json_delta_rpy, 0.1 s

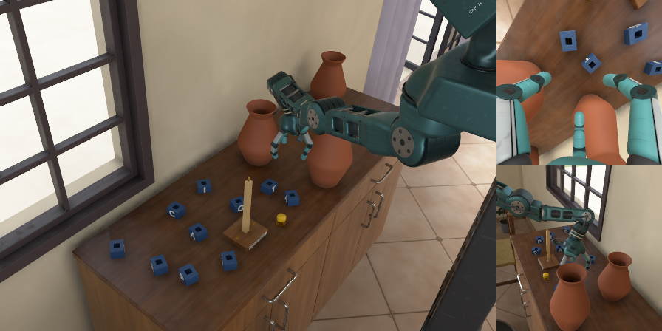R 530 -309 175, 10 0 -100, 97 21 10, 90, tips 0 -58 153, 44 25 153, -44 25 153. Base. Camera -46 841 1094, 42 -67 -61, -82 -57 5

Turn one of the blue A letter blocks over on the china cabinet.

{"arm": {"position": {"x": 0.4, "y": 6.1, "z": -13.4}, "rotation": {"roll": -1.3, "pitch": -1.1, "yaw": 3.7}, "grip": 0.48, "thumb": {"thumb_x": 0.0, "thumb_y": 2.5, "thumb_z": 0.0}, "index": {"index_x": -3.2, "index_y": -1.8, "index_z": 0.0}, "middle": {"middle_x": 3.2, "middle_y": -1.8, "middle_z": 0.0}}}
